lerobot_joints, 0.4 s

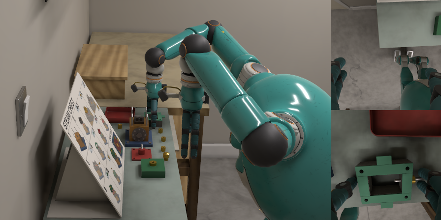R joints 135 95 -103 122 102 -81 135, 438 -311 20, 0 -5 -100, 11 -99 5, 100, tips 0 -57 146, 12 60 147, -12 60 147. L joints 143 106 -67 125 -48 113 -30, 316 309 220, 0 -1 -100, 0 -100 1, 126, tips 0 75 145, 12 -74 147, -12 -74 147. Torso joints 352. Camera 350 1574 792, 2 -93 -36, -100 -4 4
{"right_j1.pos": 134.6, "right_j2.pos": 95.0, "right_j3.pos": -103.1, "right_j4.pos": 121.8, "right_j5.pos": 102.2, "right_j6.pos": -81.0, "right_j7.pos": 135.1, "right_grip.pos": 79, "right_thumb_x.pos": 0.0, "right_thumb_y.pos": -56.6, "right_thumb_z.pos": 145.6, "right_index_x.pos": 11.5, "right_index_y.pos": 60.5, "right_index_z.pos": 146.6, "right_middle_x.pos": -11.5, "right_middle_y.pos": 60.1, "right_middle_z.pos": 146.6, "left_j1.pos": 142.6, "left_j2.pos": 106.0, "left_j3.pos": -67.2, "left_j4.pos": 125.0, "left_j5.pos": -48.4, "left_j6.pos": 113.4, "left_j7.pos": -29.7, "left_grip.pos": 100, "left_thumb_x.pos": 0.0, "left_thumb_y.pos": 75.1, "left_thumb_z.pos": 145.4, "left_index_x.pos": 11.5, "left_index_y.pos": -74.0, "left_index_z.pos": 146.6, "left_middle_x.pos": -11.5, "left_middle_y.pos": -74.0, "left_middle_z.pos": 146.6, "t1.pos": 352.0}

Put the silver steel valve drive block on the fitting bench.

{"right_j1.pos": 138.2, "right_j2.pos": 95.1, "right_j3.pos": -105.8, "right_j4.pos": 121.5, "right_j5.pos": 103.3, "right_j6.pos": -81.4, "right_j7.pos": 134.6, "right_grip.pos": 76, "right_thumb_x.pos": 0.0, "right_thumb_y.pos": -57.0, "right_thumb_z.pos": 145.6, "right_index_x.pos": 11.5, "right_index_y.pos": 56.5, "right_index_z.pos": 146.6, "right_middle_x.pos": -11.5, "right_middle_y.pos": 56.7, "right_middle_z.pos": 146.5, "left_j1.pos": 142.5, "left_j2.pos": 106.1, "left_j3.pos": -67.3, "left_j4.pos": 125.1, "left_j5.pos": -48.5, "left_j6.pos": 113.3, "left_j7.pos": -29.8, "left_grip.pos": 100, "left_thumb_x.pos": 0.0, "left_thumb_y.pos": 75.1, "left_thumb_z.pos": 145.4, "left_index_x.pos": 11.5, "left_index_y.pos": -74.0, "left_index_z.pos": 146.6, "left_middle_x.pos": -11.5, "left_middle_y.pos": -74.0, "left_middle_z.pos": 146.6, "t1.pos": 352.7}
